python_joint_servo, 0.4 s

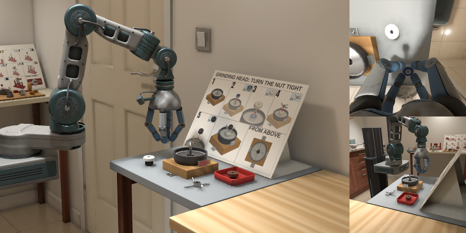R joints 43 -22 3 119 0 58 -70, 476 -225 71, 1 0 -100, 65 76 0, 27, tips 0 -22 158, 24 0 158, 0 24 158, -22 0 157. Torso joints 512. Base. Camera -410 -1645 523, 53 82 -22, 84 -54 0
arm.servo_j([0.752, -0.390, 0.058, 2.072, 0.001, 1.005, -1.221])
arm.gripper.move(0.027)
arm.move_thumb(0.000, -0.022, 0.158)
arm.move_index(0.024, 0.000, 0.158)
arm.move_middle(0.000, 0.024, 0.158)
arm.move_ring(-0.022, 0.000, 0.157)
torso.move(0.512)
base.move(0.000, 0.000, 0.000)

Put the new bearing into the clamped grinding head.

arm.servo_j([0.857, -0.310, 0.138, 1.819, 0.000, 1.180, -1.404])
arm.gripper.move(0.012)
arm.move_thumb(0.000, -0.013, 0.154)
arm.move_index(0.013, 0.000, 0.153)
arm.move_middle(0.000, 0.010, 0.153)
arm.move_ring(-0.012, 0.000, 0.153)
